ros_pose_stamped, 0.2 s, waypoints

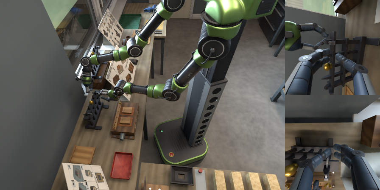R 702 -262 190, 13 -6 -99, -31 -95 2, 4, tips 0 -11 145, 12 10 147, -12 10 147. L 621 -171 194, 76 -53 -37, -30 22 -93, 12, tips 0 15 146, 12 -14 147, -12 -14 147. Base. Camera 514 754 1214, -14 -63 -77, -96 28 -6
right_pose: {position: {x: 0.7019, y: -0.2620, z: 0.1900}, orientation: {x: 0.985, y: -0.157, z: 0.070, w: 0.022}}
right_gripper: {position: 0.0043}
right_thumb: {thumb_x: 0.0000, thumb_y: -0.0114, thumb_z: 0.1450}
right_index: {index_x: 0.0115, index_y: 0.0103, index_z: 0.1466}
right_middle: {middle_x: -0.0115, middle_y: 0.0098, middle_z: 0.1466}
left_pose: {position: {x: 0.6208, y: -0.1706, z: 0.1944}, orientation: {x: -0.382, y: 0.735, z: -0.496, w: 0.260}}
left_gripper: {position: 0.0124}
left_thumb: {thumb_x: 0.0000, thumb_y: 0.0155, thumb_z: 0.1458}
left_index: {index_x: 0.0115, index_y: -0.0139, index_z: 0.1470}
left_middle: {middle_x: -0.0115, middle_y: -0.0141, middle_z: 0.1469}
base: {forward: 0.0000, left: 0.0000, turn_left: 0.000}

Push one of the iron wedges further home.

right_pose: {position: {x: 0.7009, y: -0.2609, z: 0.1839}, orientation: {x: 0.985, y: -0.157, z: 0.069, w: 0.021}}
right_gripper: {position: 0.0045}
right_thumb: {thumb_x: 0.0000, thumb_y: -0.0117, thumb_z: 0.1451}
right_index: {index_x: 0.0115, index_y: 0.0101, index_z: 0.1465}
right_middle: {middle_x: -0.0115, middle_y: 0.0099, middle_z: 0.1463}
left_pose: {position: {x: 0.6338, y: -0.1786, z: 0.1865}, orientation: {x: -0.383, y: 0.736, z: -0.495, w: 0.259}}
left_gripper: {position: 0.0125}
left_thumb: {thumb_x: 0.0000, thumb_y: 0.0154, thumb_z: 0.1458}
left_index: {index_x: 0.0115, index_y: -0.0136, index_z: 0.1466}
left_middle: {middle_x: -0.0115, middle_y: -0.0144, middle_z: 0.1469}
base: {forward: 0.0002, left: 0.0000, turn_left: 0.000}
